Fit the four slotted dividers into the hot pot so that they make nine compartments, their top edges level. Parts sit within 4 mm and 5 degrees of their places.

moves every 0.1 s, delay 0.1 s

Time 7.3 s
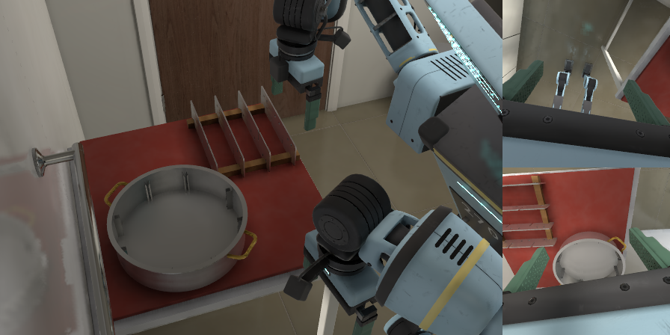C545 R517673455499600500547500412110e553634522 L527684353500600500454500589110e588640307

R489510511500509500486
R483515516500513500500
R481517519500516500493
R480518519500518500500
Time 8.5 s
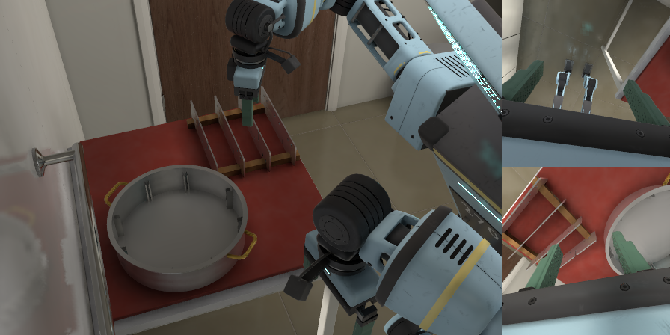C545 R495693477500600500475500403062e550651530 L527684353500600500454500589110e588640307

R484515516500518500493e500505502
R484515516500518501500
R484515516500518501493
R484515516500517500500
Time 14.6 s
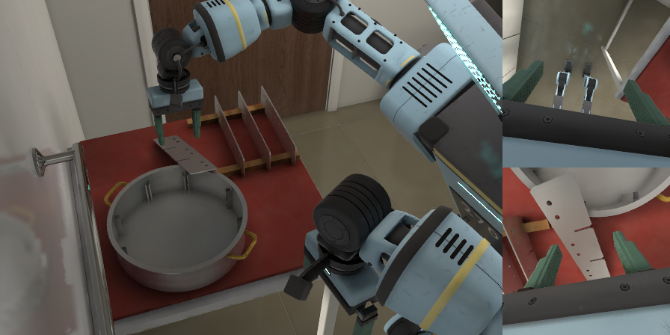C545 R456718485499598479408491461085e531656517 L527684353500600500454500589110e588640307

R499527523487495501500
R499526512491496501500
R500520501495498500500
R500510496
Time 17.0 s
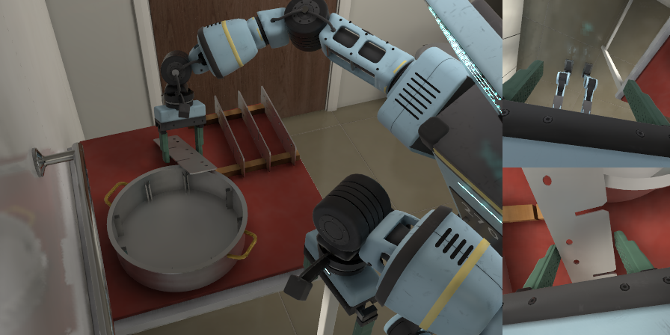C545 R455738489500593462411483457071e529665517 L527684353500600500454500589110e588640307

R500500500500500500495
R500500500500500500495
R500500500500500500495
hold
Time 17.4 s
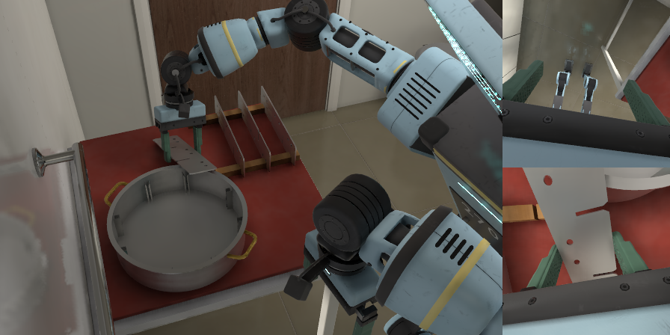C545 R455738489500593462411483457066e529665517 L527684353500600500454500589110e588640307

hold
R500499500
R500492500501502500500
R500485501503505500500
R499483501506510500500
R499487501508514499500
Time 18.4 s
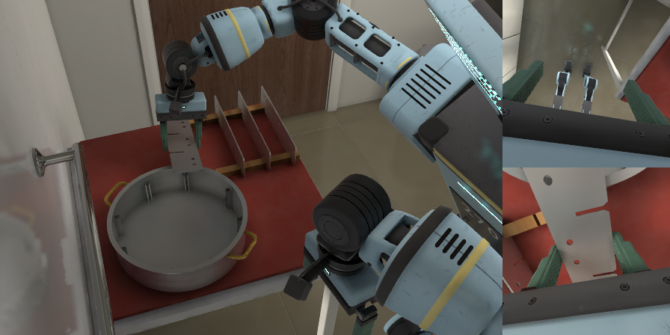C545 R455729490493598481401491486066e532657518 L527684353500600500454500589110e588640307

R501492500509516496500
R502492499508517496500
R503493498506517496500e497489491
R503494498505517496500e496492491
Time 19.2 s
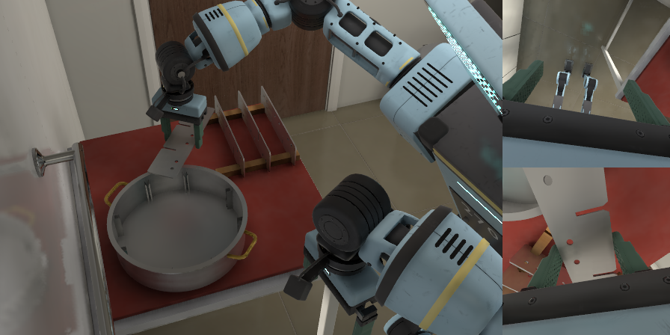C545 R457724487499600499407499538066e529647510 L527684353500600500454500589110e588640307

R503497493500518499500
R503498494500519499500
R504500494501519500500
R504500493501518500500
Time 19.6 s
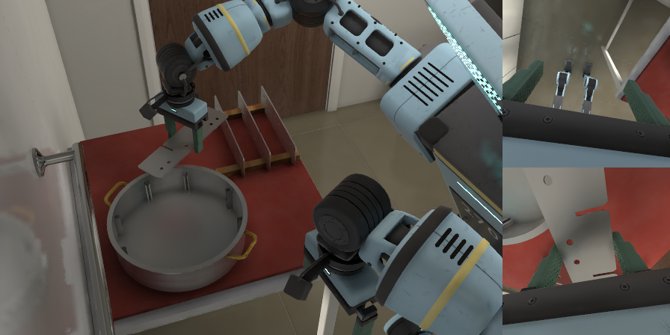C545 R459724485499600500422500562066e529644508 L527684353500600500454500589110e588640307

R504499493500519500500
R503499493500519500500
R504500494500519500500
R504500493500519500500
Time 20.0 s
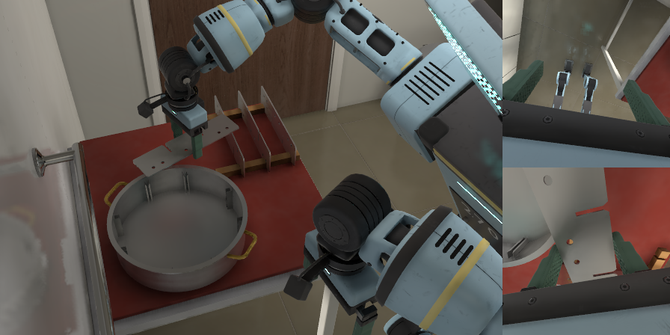C545 R460724482499600500442499582066e529642506 L527684353500600500454500589110e588640307

R504499493500519500500
R504499493500518499500
R503500493500518500500
R504500493500519500500
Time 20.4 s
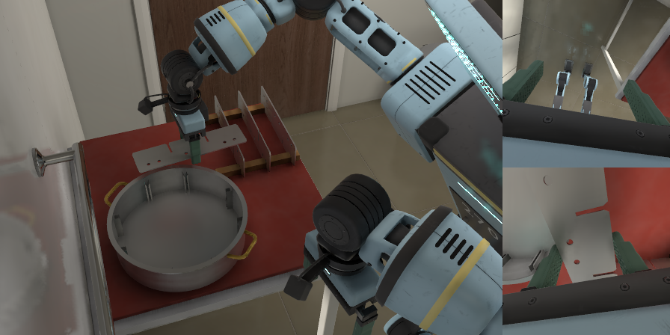C545 R462724479499600500467500595066e529639503 L527684353500600500454500589110e588640307

R505500492500519500500
R504500492500519500500
R504500492501519499500
R505501491500519499500
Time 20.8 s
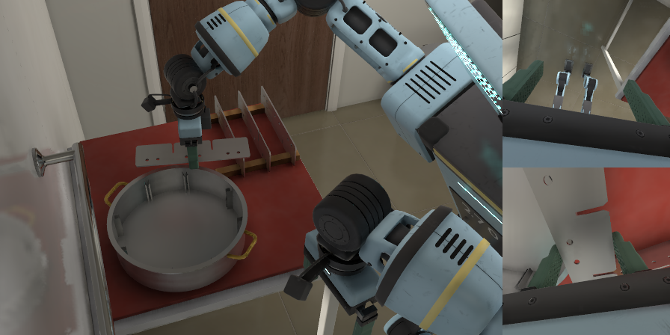C545 R464724475499600500496500600066e529635500 L527684353500600500454500589110e588640307

R505502491500518500500
R505503491500517500500
R504506492500514500500
R503508495500510500500
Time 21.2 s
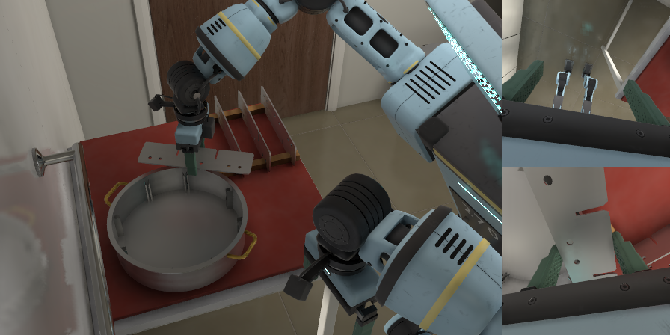C545 R466726471499600500521500598066e528633496 L527684353500600500454500589110e588640307

R502505498
hold
R500500500500500500500
hold
hold
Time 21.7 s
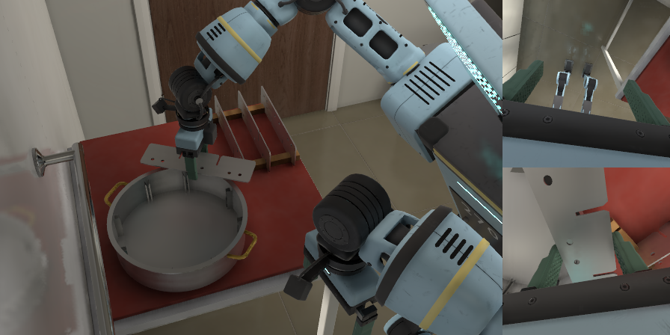C545 R466727471499600500525500597066e528633495 L527684353500600500454500589110e588640307

R500503500
R500507500
R500508500
R499506500
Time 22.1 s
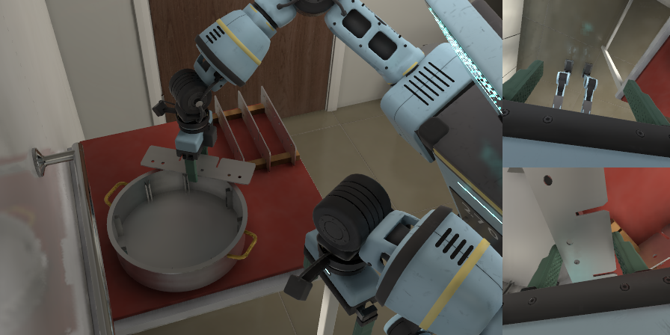C545 R466730471499600500525500597066e527634495 L527684353500600500454500589110e588640307

R499505500
R500504500499500500519
hold
R500501499
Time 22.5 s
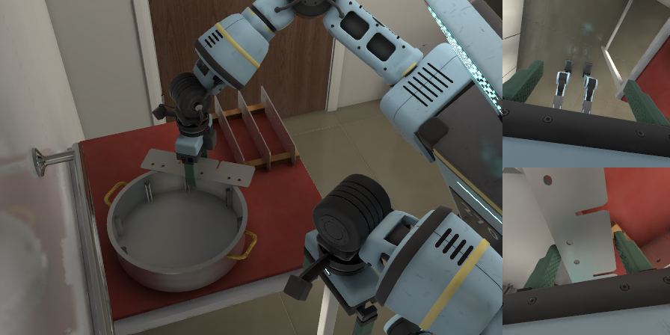C545 R466731471499600499525501597085e527635495 L527684353500600500454500589110e588640307

hold
R500500500
R500496500497500501500
R500492500492500503500
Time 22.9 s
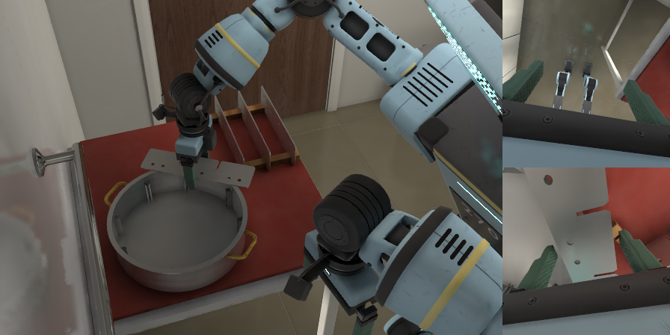C545 R466730470498600496525504597085e527635496 L527684353500600500454500589110e588640307

R501490501487501504500
R501490503484500504500
R501491503483500504500
R500492502482500504500
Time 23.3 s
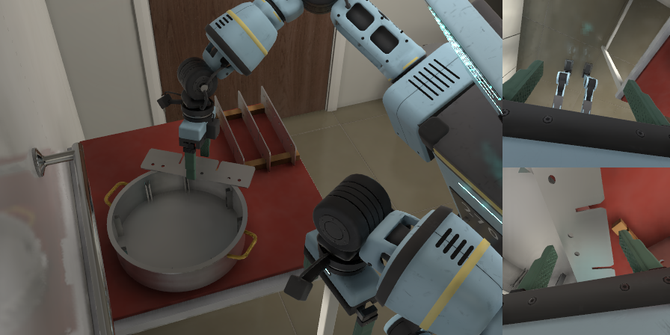C545 R466727472492597476525525594085e534640511 L527684353500600500454500589110e588640307

R500492502482500505500
R501492503482500505500
R501492504482500504500
R501493504482500504500
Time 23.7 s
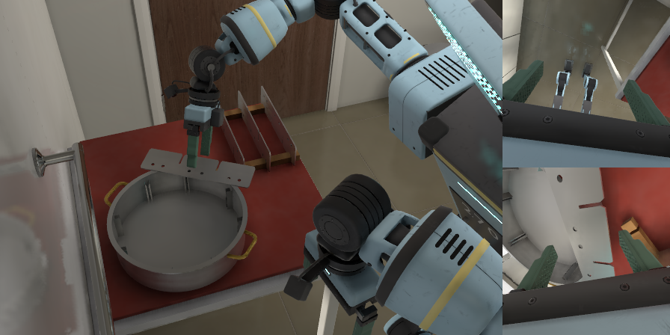C545 R467723473486586451522551583085e543652526 L527684353500600500454500589110e588640307

R501493504483500505500
R501493504483500505500
R501492505483500504500
R502492506483500504500
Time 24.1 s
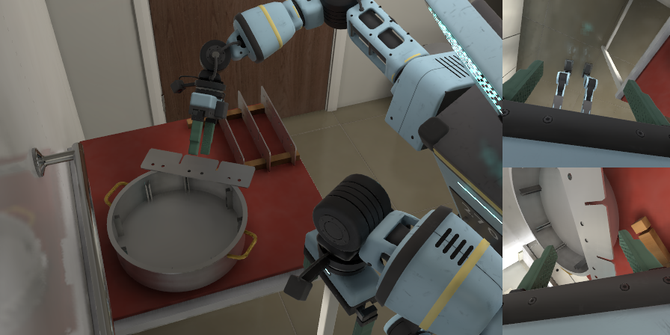C545 R467720475481569431517572567085e549661532 L527684353500600500454500589110e588640307

R502493506486500503500
R501495505490500502500
hold
R500499501499500501500
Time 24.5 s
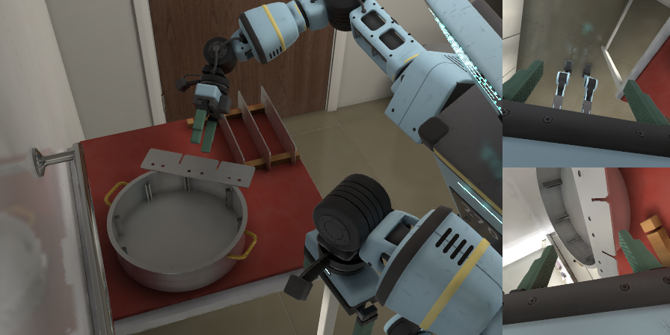C545 R468718477478557421515582555085e551663534 L527684353500600500454500589110e588640307

hold
hold
R497505494
R495510487
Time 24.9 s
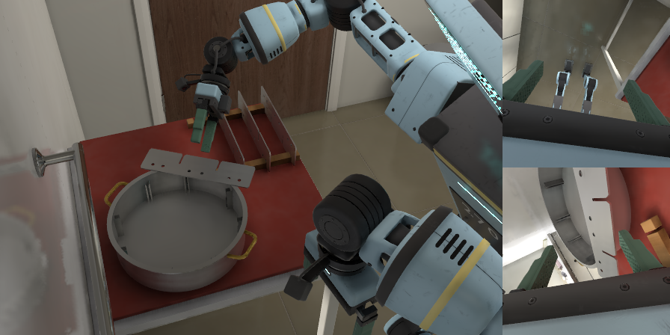C545 R467719476478557421514582555085e551663534 L527684353500600500454500589110e588640307

R495513485
R496510487
R498506492
R499502497
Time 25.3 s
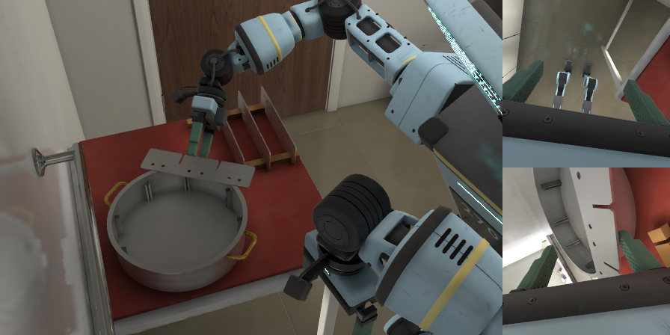C545 R466723471478557421514582555085e548668533 L527684353500600500454500589110e588640307

hold
R500500500500500500460
R500500500500500500460
R500500500500500500460
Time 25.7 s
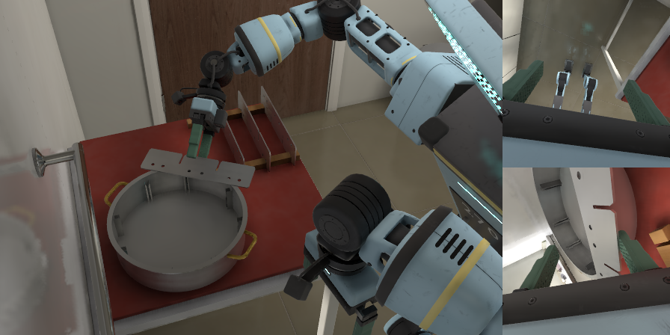C545 R466723471478557421514582555065e548668533 L527684353500600500454500589110e588640307

R500500500500500500460
R500500500500500500460
R500500500500500500464
hold
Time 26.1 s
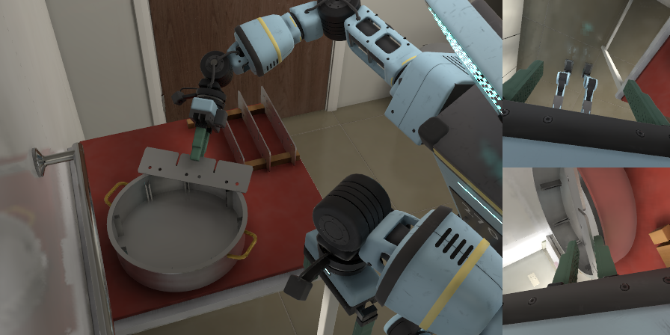C545 R465723471478557421514582555005e548668533 L527684353500600500454500589110e588640307

hold
hold
hold
R501497502502500499500
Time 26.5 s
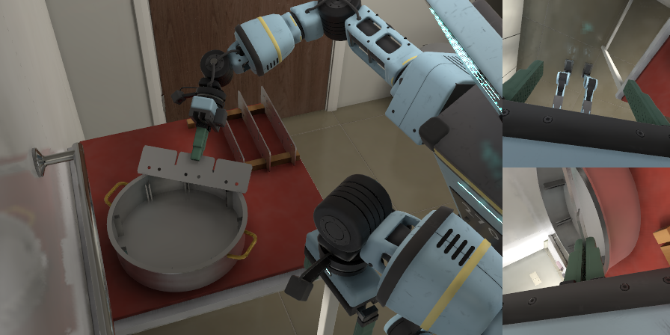C545 R465722471478555420513583554003e548668533 L527684353500600500454500589110e588640307

R500488502504501498500
R499480501507505498500
R498477499509510497500
R495478495510512496500
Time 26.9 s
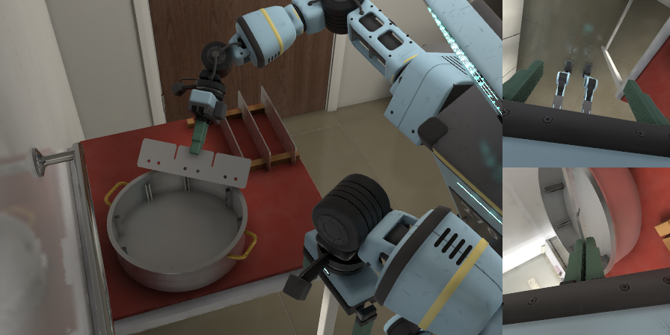C545 R465715471474564428521577560002e550660533 L527684353500600500454500589110e588640307

R493482491511513496500
R491487487511513495500
R490491485510513494500
R490496484510513494500e484463470
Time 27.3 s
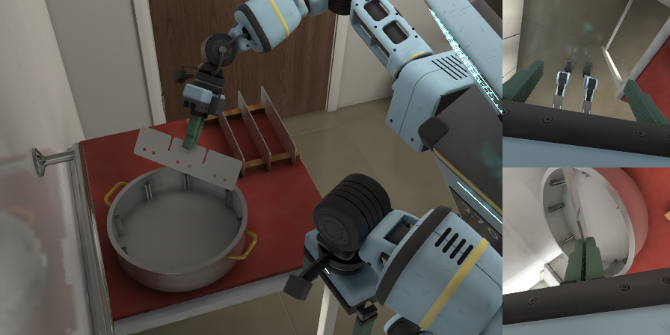C545 R461709466467576445539564566002e547645525 L527684353500600500454500589110e588640307

R491499483510513493500e483463464
R492500483510513492500
R492501484509513492500
R492501485509513492500
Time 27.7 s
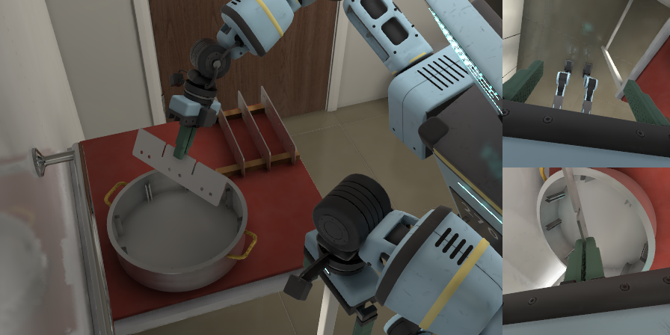C545 R457709458467587463558549565002e539630507 L527684353500600500454500589110e588640307

R491501485509512492500e483483456
R492501484509512491500e482491460
R492501484508513491500e482497464
R492500483507513491500e482501466
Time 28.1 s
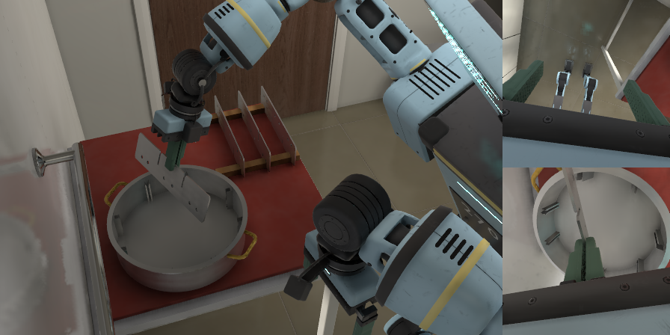C545 R454710451474595481575533558002e532625490 L527684353500600500454500589110e588640307

R492501482507513490500e481507468
R492500481507513490500e481512470
R492501480506512489500e479519475
R491501479505512489500e477526480
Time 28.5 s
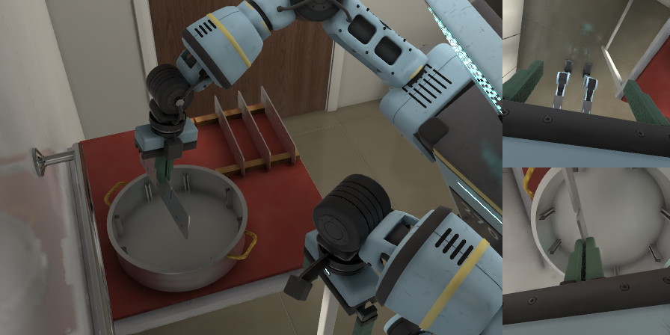C545 R450710442487599494589514544002e523630477 L527684353500600500454500589110e588640307

R491501479504512491500e477530483
R493504482503509493500e480529485
R495505487502505495500e486524489
R497503493e492513494
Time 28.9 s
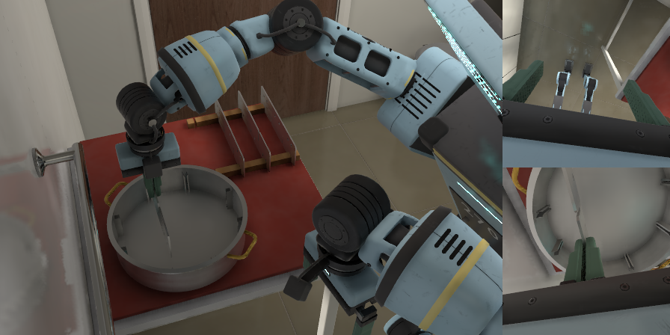C545 R447712434498600500595502532002e515642470 L527684353500600500454500589110e588640307

R499501498500501500500e498504500
hold
hold
R500505500
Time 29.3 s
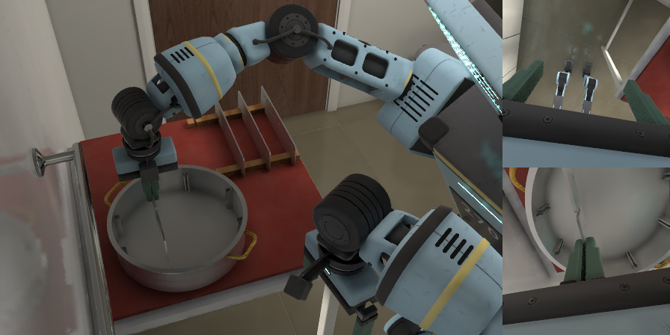C545 R447712434498600500595501531002e514643470 L527684353500600500454500589110e588640307

R500510500
R501512500e496508503
R501511500e495510505
R500512500e496510504
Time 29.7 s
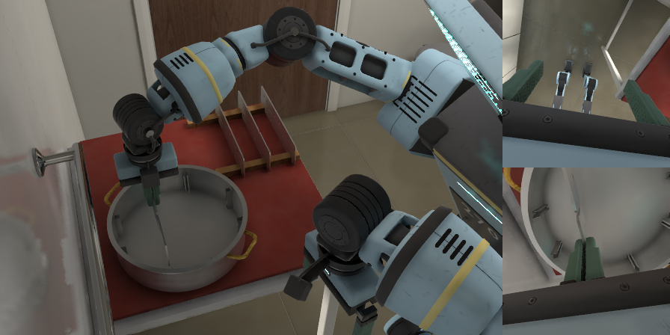C545 R447717434499600500595501531002e513646471 L527684353500600500454500589110e588640307

R500512500e496508502
R501516500e496510504
R500518500500500500500e494515504
R500520500e495516504
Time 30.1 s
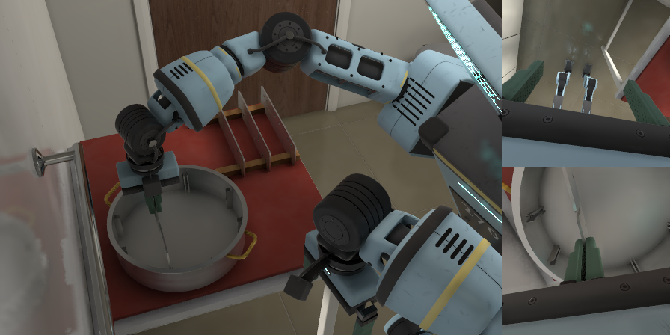C545 R447724434499600500595501531002e512651473 L527684353500600500454500589110e588640307

R500519500e496513503
R500517500
R501515500
R500512500
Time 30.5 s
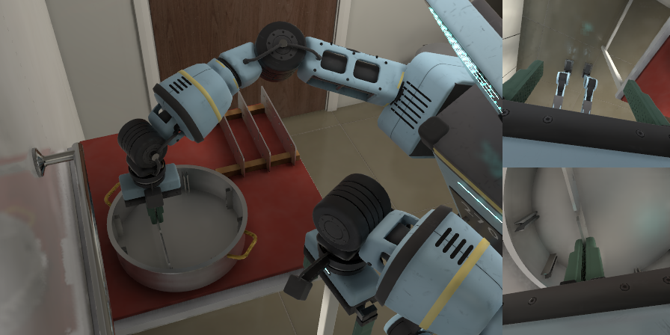C545 R447732434499600500595501531002e510655473 L527684353500600500454500589110e588640307

R500508500
R500504500
hold
hold
hold
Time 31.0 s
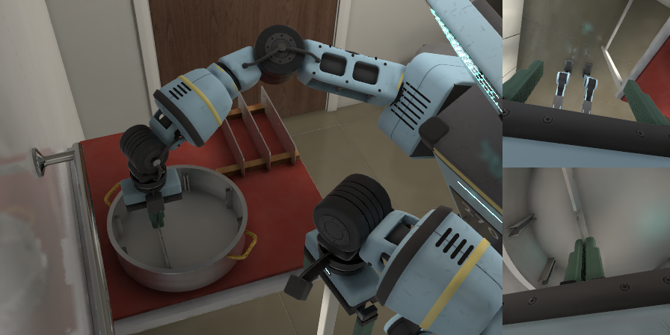C545 R447734434499600500595501531002e510656473 L527684353500600500454500589110e588640307

R500501500500500500512
hold
R500501500
hold
R500493500500500500520
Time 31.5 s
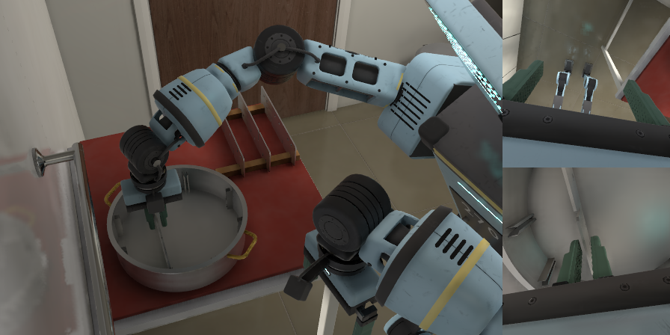C545 R447734434499600500595501531014e510656473 L527684353500600500454500589110e588640307

R500481500
R503470505
R509464514
R516468526
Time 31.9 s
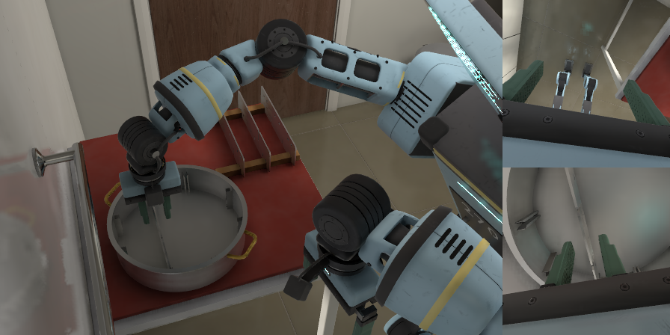C545 R448725435498600500595501531034e513650477 L527684353500600500454500589110e588640307

R522479537e518486544
R526491543e520495550
R528498545e522500550
R528499545e524505549
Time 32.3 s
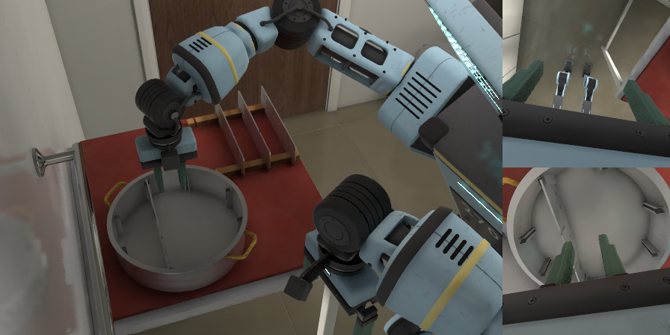C545 R458717452498600500595502531034e522646498 L527684353500600500454500589110e588640307

R528499545e526510548
R528500545e527517546
R527500545e529525545
R526500543e529536542
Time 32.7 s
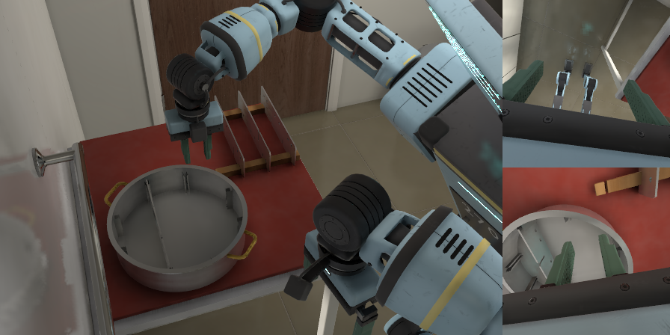C545 R470717471498600500595501530034e534653519 L527684353500600500454500589110e588640307

R524500540
R522500538
R520499536501499500500e518572518
R520500535
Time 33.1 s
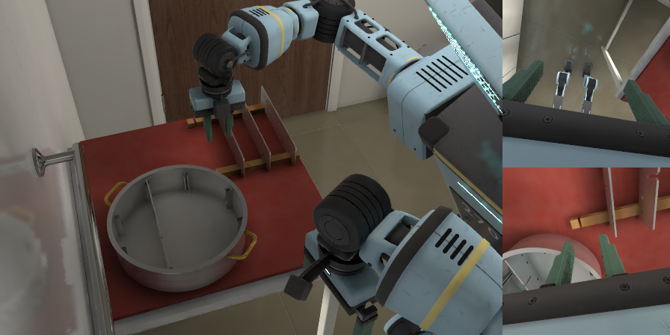C545 R480717488499600500595501531034e545680532 L527684353500600500454500589110e588640307

R521501536e518554504
R519501533501501499500e520528506
R518501531e523506511
R518503532e527502513
